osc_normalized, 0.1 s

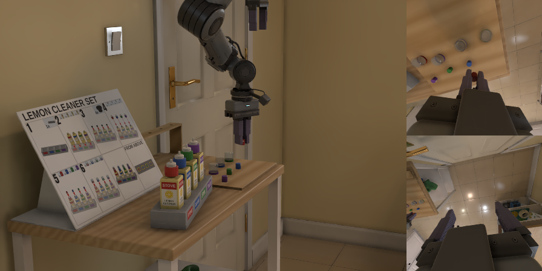R 348 -394 410, 0 0 -100, 0 -100 0, 94. L 210 116 96, 1 0 -100, -51 -86 0, 15. Base. Camera -477 1834 505, 42 -88 -21, -90 -43 -1

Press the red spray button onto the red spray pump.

[0.000, 0.000, 0.000, 0.000, 0.000, 0.000, -1.00, -0.004, 0.133, 0.072, 0.000, -0.005, 0.071, 1.00, 0.000, 0.000, 0.000]
